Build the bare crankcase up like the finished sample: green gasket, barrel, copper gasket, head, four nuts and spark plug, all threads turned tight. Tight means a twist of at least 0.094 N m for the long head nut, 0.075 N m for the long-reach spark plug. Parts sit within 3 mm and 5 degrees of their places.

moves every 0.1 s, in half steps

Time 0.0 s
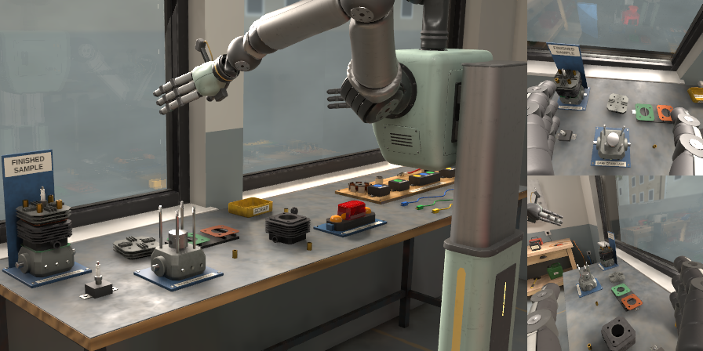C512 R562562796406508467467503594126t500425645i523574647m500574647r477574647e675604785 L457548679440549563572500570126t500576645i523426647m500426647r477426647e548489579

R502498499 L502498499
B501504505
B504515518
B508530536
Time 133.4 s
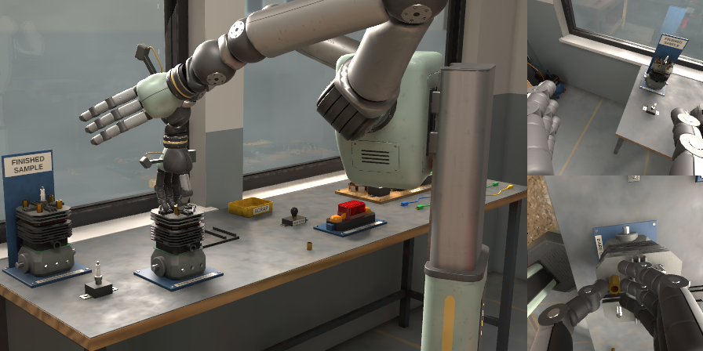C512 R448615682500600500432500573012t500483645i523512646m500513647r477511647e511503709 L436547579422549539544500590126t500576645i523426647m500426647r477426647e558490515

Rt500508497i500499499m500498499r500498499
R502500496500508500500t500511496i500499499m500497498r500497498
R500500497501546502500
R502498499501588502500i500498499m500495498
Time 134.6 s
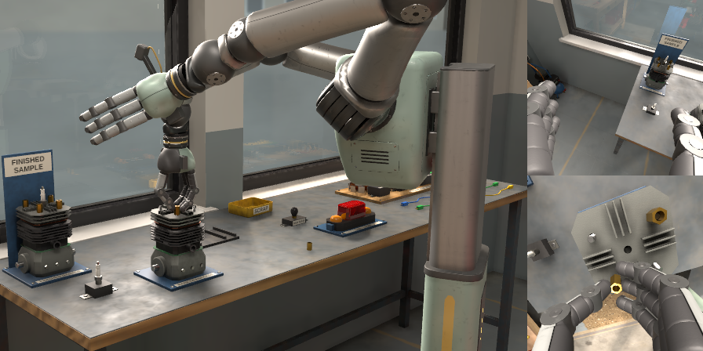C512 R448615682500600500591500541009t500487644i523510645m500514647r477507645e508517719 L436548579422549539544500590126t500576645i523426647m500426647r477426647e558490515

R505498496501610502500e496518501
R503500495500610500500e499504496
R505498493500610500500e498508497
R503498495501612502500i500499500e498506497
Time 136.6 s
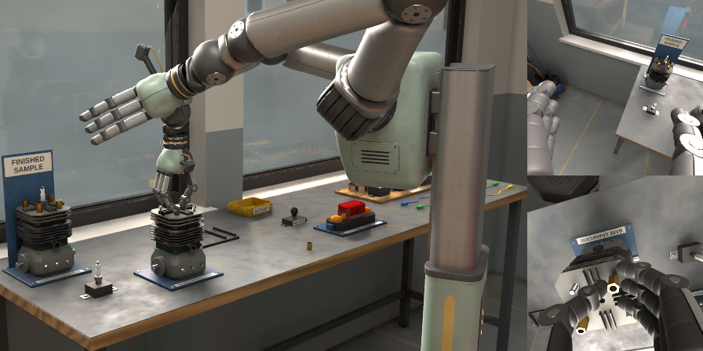C512 R448615682500600500424500435014t500483645i523511645m500515647r477509645e508517718 L436547579422549539544500590126t500576645i523426647m500426647r477426647e558490515

R503500498500388500500t500497499r500504500
R502500496502388499500i500502500e502476480
R503500498502386499500
R503500498500388497500i500502501r500504501
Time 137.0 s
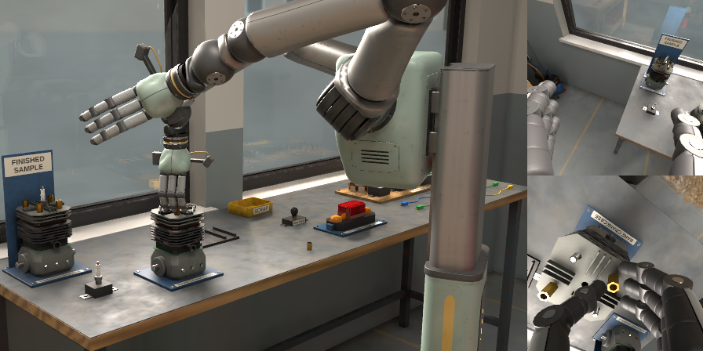C512 R448616681500600501499501400020t500480645i523513645m500518647r477512645e509511715 L436548579422549539544500590126t500576645i523426647m500426647r477426647e558490515

R504500499499388498500t500501500i500503501r500504501
R502498499500390500500t500501500r500504501e501492492
R503500498500388500500i500503501r500503501e499502496
R503500498500386500500e496510501
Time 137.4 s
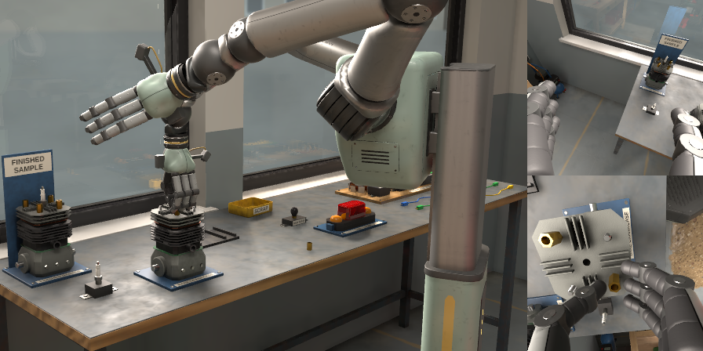C512 R449615682500600500573500432019t500481644i523516646m500518647r477516646e510507713 L436548579422549539544500590126t500576645i523426647m500426647r477426647e558490515

R503500498502388499500e496512501
R503500498502390499500e496508498
R503502498500388500500r500501500e496508498
R502500499500388500500e497506500
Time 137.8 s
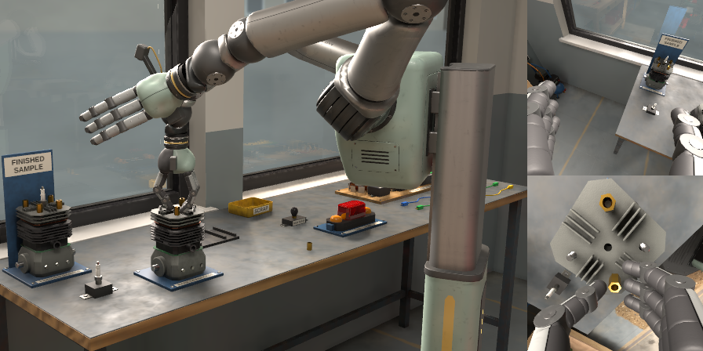C512 R449616682500600500600500509019t500481644i523517646m500518647r477517646e510508713 L436548579422549539544500590126t500576645i523426647m500426647r477426647e558490515

R502500499502388499500e498506497
R502498499502390499500e496508498
R500500497499388498500e496512501
R500500497499388498500e496512501
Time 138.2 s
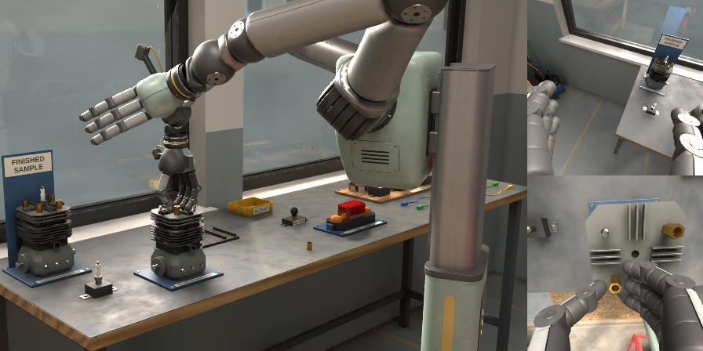C512 R448615682500600500561500579019t500481644i523517646m500518647r477518646e510508713 L436548579422549539544500590126t500576645i523426647m500426647r477426647e558490515

R502500499500388500500e497508500
R503500498500388500500e498504497
R503500498502388499500e496506495
R502500496502388499500t500501500i500499500m500498500r500499500e495508494
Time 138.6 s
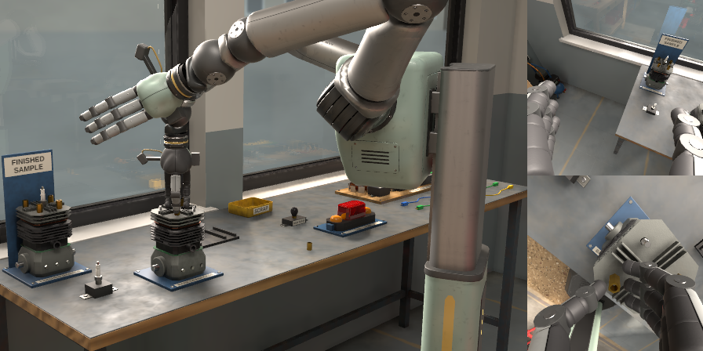C512 R448615682500600501482499598019t500481644i523517646m500518647r477518646e510507713 L436547579422549539544500590126t500576645i523426647m500426647r477426647e558490515

R500500497500386500500t500504500i500496500m500495500r500495500
R500500497500396500500m500495500
R502498499500434500500t500504500i500496500m500495500r500495500
Rt500499500i500496500m500496500r500496500
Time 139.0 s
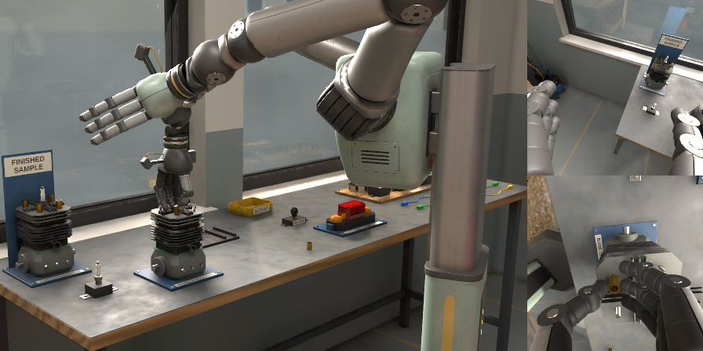C512 R448615682500600500429500571011t500484645i523513646m500513647r477513646e511504710 L436547579422549539544500590126t500576645i523426647m500426647r477426647e558490515

R502500499500496500500t500501500i500501500m500499500r500499500
Rt500505498i500499499m500498498r500499499
Rt500509497i500498499m500497498r500498499
R502500496500508500500m500496498
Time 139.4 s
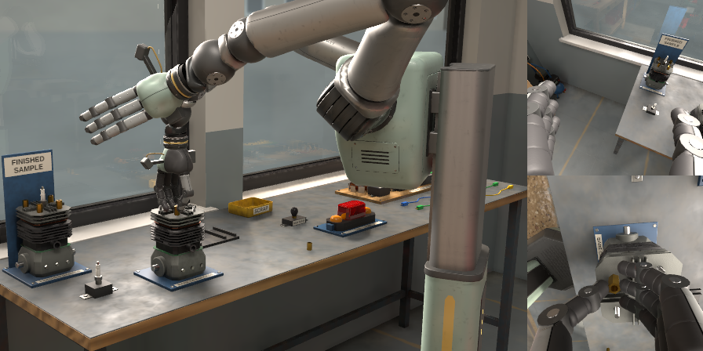C512 R448615682500600500429500571010t500485644i523511646m500512646r477511646e511504710 L436547579422549539544500590126t500576645i523426647m500426647r477426647e558490515

R502500496500548500500t500508497i500497499r500498499
R502498499500588500500m500494498r500498499
R502498499501606502500
R502498499501612502500
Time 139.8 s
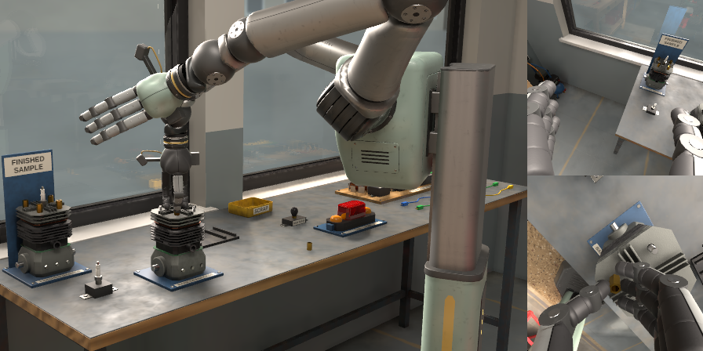C512 R448615682500600500487500599009t500486644i523509645m500513646r477509645e510508713 L436547579422549539544500590126t500576645i523426647m500426647r477426647e558490515

R503498498501612502500
R503500498500610500500
R503500498498612501500
R502498496500610503500
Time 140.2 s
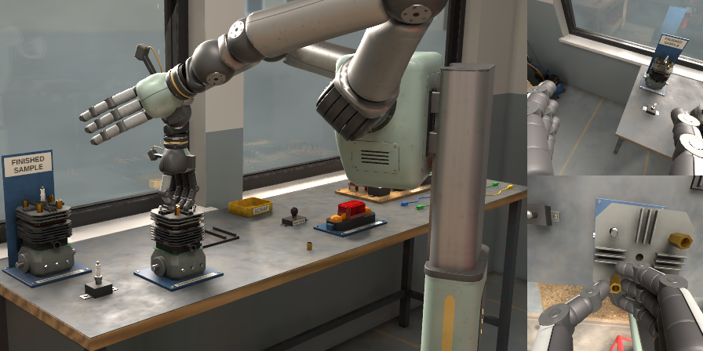C512 R448616682500600500564500577009t500486644i523509645m500513647r477509645e508515718 L436547579422549539544500590126t500576645i523426647m500426647r477426647e558490515

R503498495501610502500m500493498
R503500495500612500500e494524502
R503500495500612500500e498508497
R503498495500612500500t500506498e498506497
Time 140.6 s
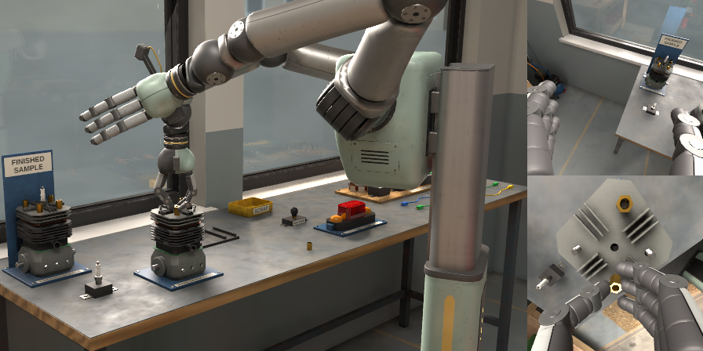C512 R448616682500600500600500504009t500486644i523509645m500513647r477509645e508519719 L436548579422549539544500590126t500576645i523426647m500426647r477426647e558490515

R503498495500612500500e498506497
R503500495500612500500r500499500e498508497
R502500493501612502500e498508497
R502500493501612502500i500499500e499502496
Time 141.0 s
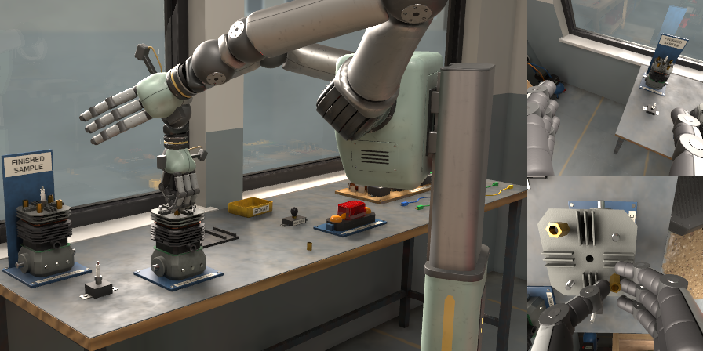C512 R449616682500600501569500428009t500486644i523509645m500513647r477508645e508519719 L436547579422549539544500590126t500576645i523426647m500426647r477426647e558490515

R501498494498612501500e498504497
R501498494498612501500e498506497
R501500494500610500500t500507497m500493497e498508497
R501500494501610502500e496508495
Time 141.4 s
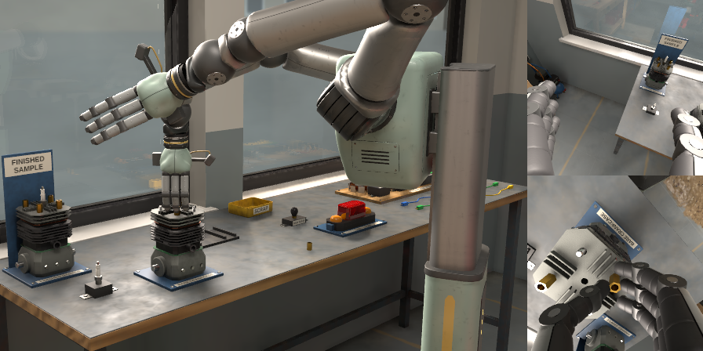C512 R449616682501600500493500400009t500486644i523508645m500512647r477508645e508519719 L436547579422549539544500590126t500576645i523426647m500426647r477426647e558490515

R501500494501612502500e498506497
R501498494500610503500m500493498e498504497
R499498496498614501500e498506497
R499498496498612501500t500506498m500495498e498506497
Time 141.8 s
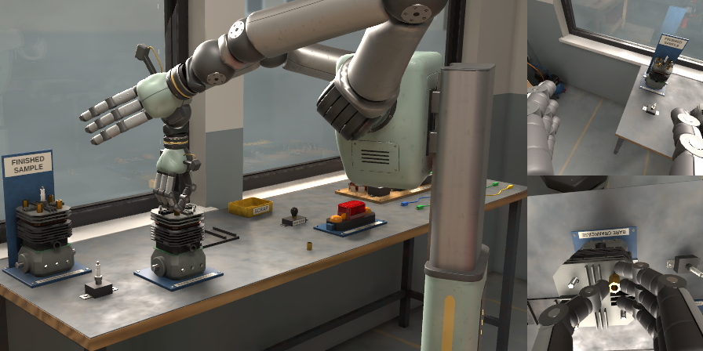C512 R448616682501600500422501438009t500485644i523508645m500512647r477508645e508519719 L436547579422549539544500590126t500576645i523426647m500426647r477426647e558490515

R499500496501614502500t500502499m500498499e499504496
R499498496501598502500t500499500m500501500e499506498
R499498496500520500500i500501500r500501500
R500500497500436500500i500502500m500501500r500502500e501484489
